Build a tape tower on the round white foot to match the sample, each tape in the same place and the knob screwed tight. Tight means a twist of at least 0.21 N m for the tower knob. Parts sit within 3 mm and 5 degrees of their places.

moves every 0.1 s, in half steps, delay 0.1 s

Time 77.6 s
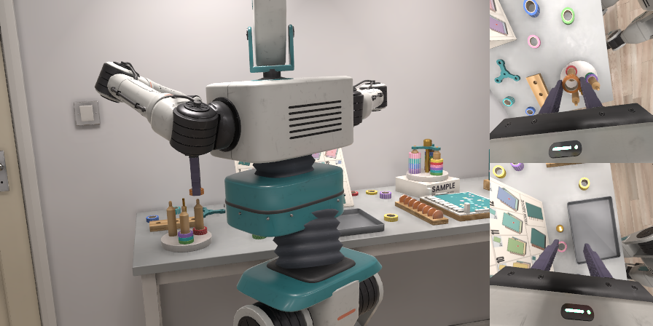C511 R557589650534594499497500400064e609524635 L459589609500600500506500400043e422501547

R592504562502462499500
R592502562502462499500
R590502563500462500497
R590500563502462499500
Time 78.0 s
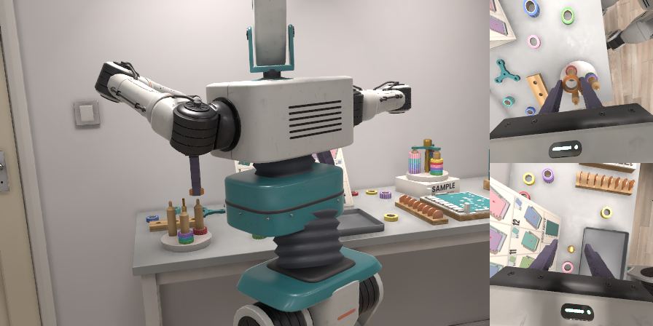C511 R577590664533594508524500403069e623526624 L459589609500600500506500400043e422501547

R590500563502464499500
R589500562502464499500
R589500562502462499500
R588502564502462499500e523506463 Le500498500
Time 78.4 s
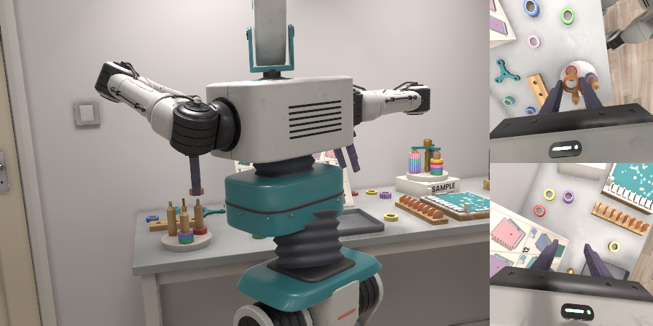C511 R597590678529594517550500413066e632526613 L459589609500600500506500400043e422501547

R588504564502464499500e516510471
R585512563500464500500
R585520562500462500500
R581534559502462499500
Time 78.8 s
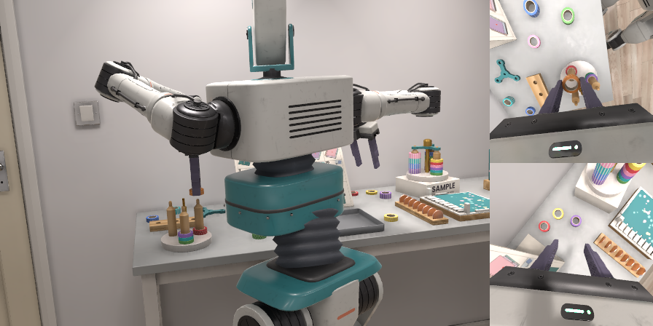C511 R616592692523594524572500431066e634527608 L459589609500600500506500400043e422500547

R574550554502464499500
R556570545502466499500
R536582533502472499500
R518566517502484499500
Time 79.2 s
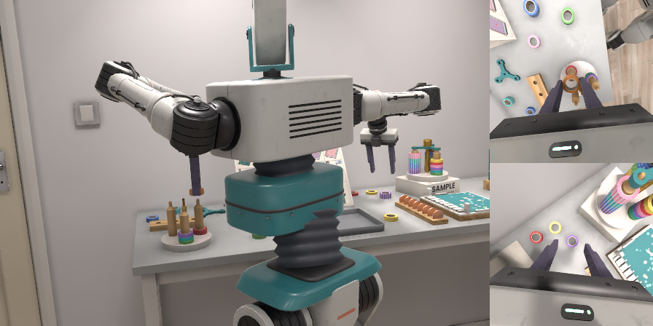C511 R630602702517594529586500449066e634527610 L459589609500600500506500400043e422500547

R506542506
R498522501
R496512500
hold
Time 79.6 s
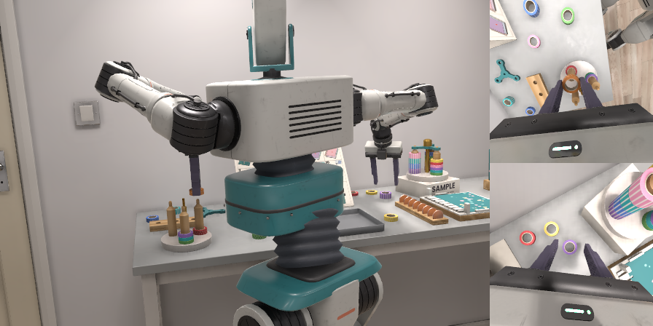C511 R633613704516594531590499456066e632527613 L459589609500600500506500400043e422500547

hold
hold
L502522499
L503544501
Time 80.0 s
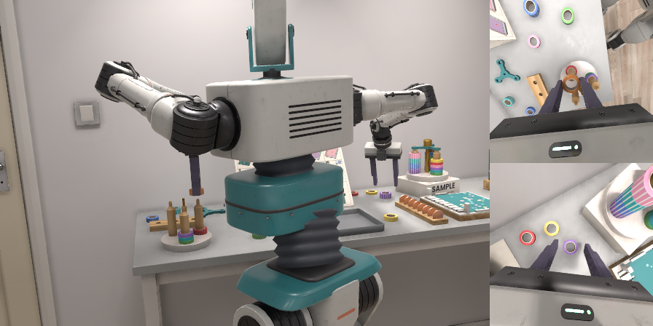C511 R632613704516594531590500456066e632527613 L459589609500600500506500400043e422501547

L501558502
R500504500 L500564500
R497522499 L500576500
R496540497 L500580500
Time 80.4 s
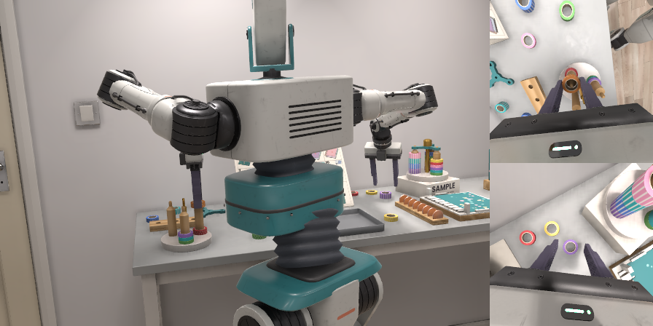C511 R632614704515594531590500456066e631527613 L460603609500600500506500400043e423509551

R497548499 L500568500
R500544500 L500546500
R500528500501500502500 L500524500
R500512500 L498510501
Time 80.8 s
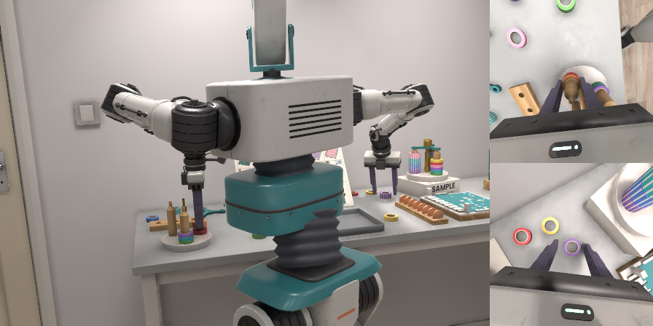C511 R632624704516594530590500456066e629527616 L460616609500600500506500400043e423515553

hold
hold
R500500500500500500464 L500500500500500500514
L500500500500500500513
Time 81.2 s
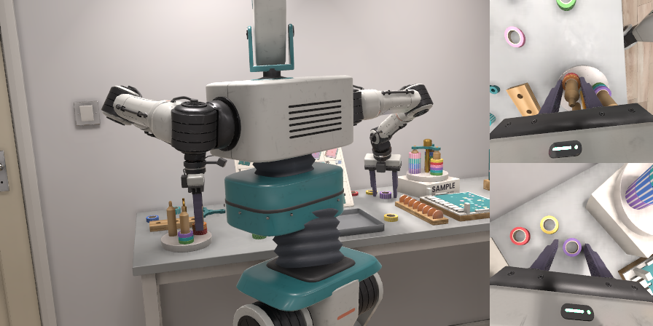C511 R632625704515594531590500456066e629527617 L460616609500600500506500400043e423515553

hold
hold
hold
hold
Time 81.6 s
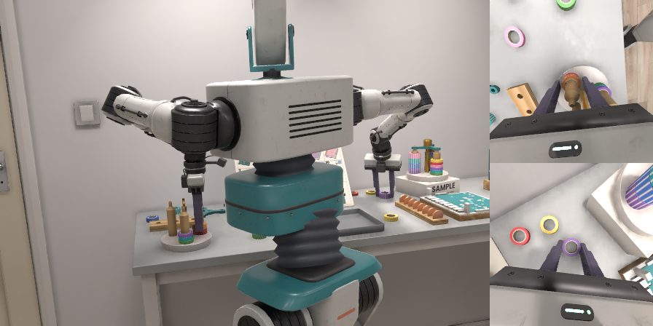C511 R632625704515594531590500456043e629527617 L460616609500600500506500400056e423515553

R500494500 L500494500
R500472500 L500474500
R496448497e514504475 L500448500
R487422493e521508466 L499420498
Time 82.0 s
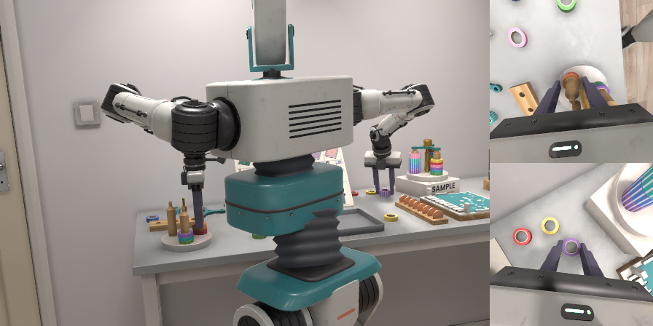C511 R631619704515594531590500456043e631527614 L459611609500600500506500400056e423512551

R475406486 L502404499
R457408478 L500414500500506500500
R439420471497498499500 L499434498499512498500
R425434465497492499500 L497444499499522498500
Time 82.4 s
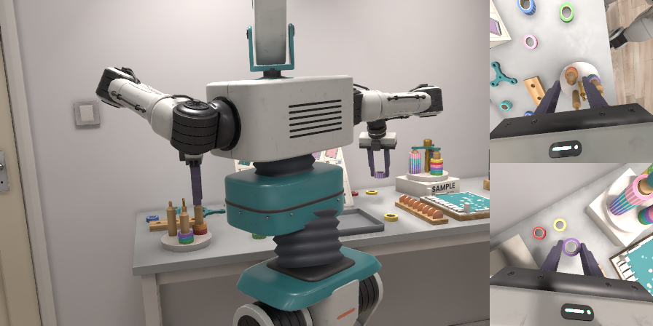C511 R622599699515594531590500456043e635527607 L460592609501600500502500400056e422503548

R415446459500486500500 L497448499499532498500
R409458455500480500500e505504488 L496450497499536498500
R403466454498474501500e501508497 L493450499499538498500
R399474454498474501500 L490452498498538496500
